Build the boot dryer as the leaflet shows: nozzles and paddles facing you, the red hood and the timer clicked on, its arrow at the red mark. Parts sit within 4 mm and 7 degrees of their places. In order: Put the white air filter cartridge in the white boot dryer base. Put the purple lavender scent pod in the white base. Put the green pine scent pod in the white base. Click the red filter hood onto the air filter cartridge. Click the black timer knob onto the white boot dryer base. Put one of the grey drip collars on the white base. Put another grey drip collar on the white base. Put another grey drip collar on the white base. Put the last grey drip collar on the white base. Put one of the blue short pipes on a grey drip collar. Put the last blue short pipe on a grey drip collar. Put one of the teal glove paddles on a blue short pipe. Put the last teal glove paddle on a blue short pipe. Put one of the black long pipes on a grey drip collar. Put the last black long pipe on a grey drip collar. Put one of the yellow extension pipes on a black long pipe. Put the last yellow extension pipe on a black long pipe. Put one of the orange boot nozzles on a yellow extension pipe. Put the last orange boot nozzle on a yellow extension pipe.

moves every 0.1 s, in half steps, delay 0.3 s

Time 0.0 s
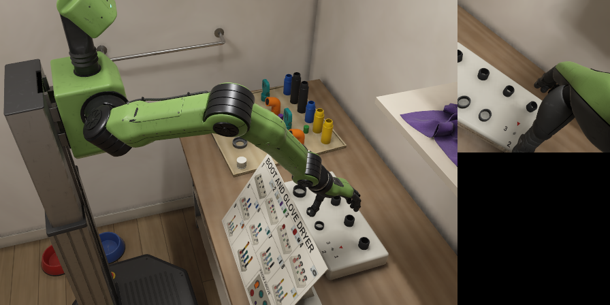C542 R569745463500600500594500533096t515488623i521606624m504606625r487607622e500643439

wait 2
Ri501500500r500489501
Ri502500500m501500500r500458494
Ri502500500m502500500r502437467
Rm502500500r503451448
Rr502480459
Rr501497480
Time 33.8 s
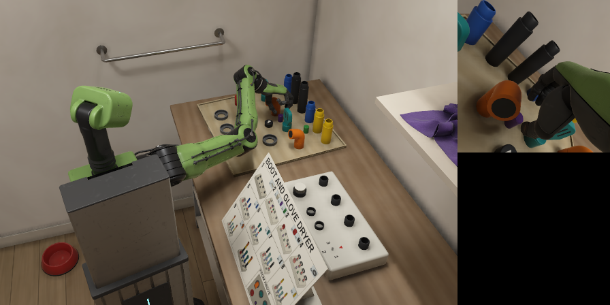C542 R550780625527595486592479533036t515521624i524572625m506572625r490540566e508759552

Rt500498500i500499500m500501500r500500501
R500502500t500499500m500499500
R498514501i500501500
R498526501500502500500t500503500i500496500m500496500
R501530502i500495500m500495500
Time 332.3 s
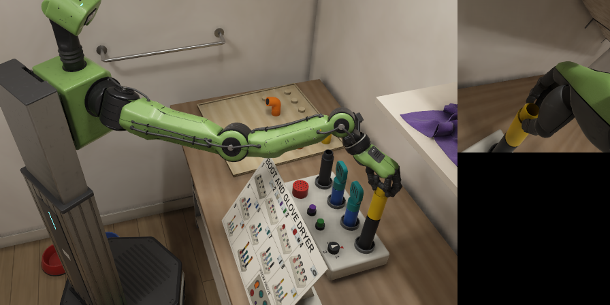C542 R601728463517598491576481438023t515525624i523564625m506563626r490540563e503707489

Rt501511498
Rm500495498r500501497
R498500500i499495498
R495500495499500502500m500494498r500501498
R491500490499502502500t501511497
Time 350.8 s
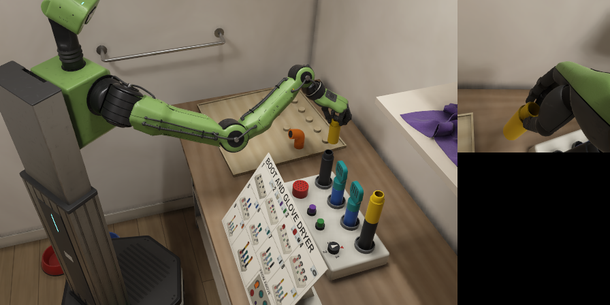C542 R588744558515598511594489467021t514528624i524563625m507564625r490542557e500731526

R498490500e500492500
R498476500e500478500
R500462500e500464500
R500450500e502456502
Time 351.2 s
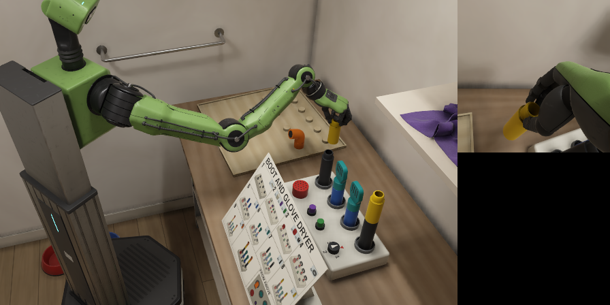C542 R588744558515598511594490467021t514528624i524563625m507564625r490543556e500731526

R500450500e502456502
R498458500e500460500
R500460500e500460500
R500462502e500462500
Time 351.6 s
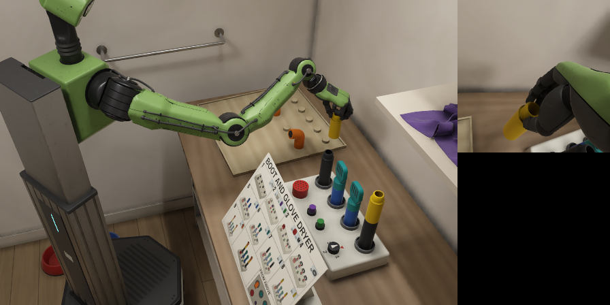C542 R588736558515598511594490467021t514528624i524563625m507564625r490543556e500724526

R500462502e500462500
R498462500e500462498
R498462500e500462498
R500470500e498466498
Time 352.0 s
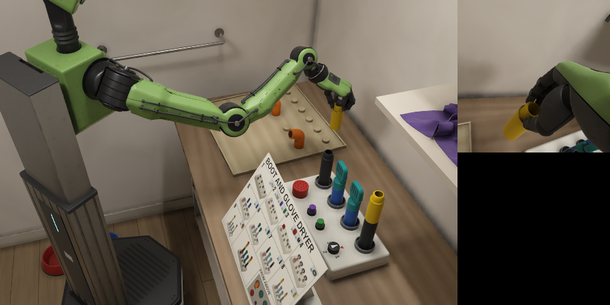C542 R588727558515598511594490467021t514528624i524563625m507564625r490543556e501715526

R500486500e498480498
hold
hold
hold
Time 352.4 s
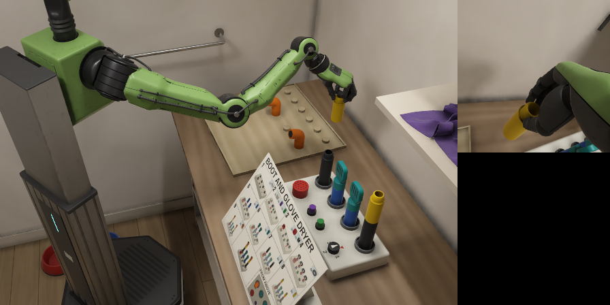C542 R588719558515598511594489467021t514528624i524563625m507564625r490543556e500707526

hold
R501486478498506498500
R501474453498512498500
R498468434496518501500
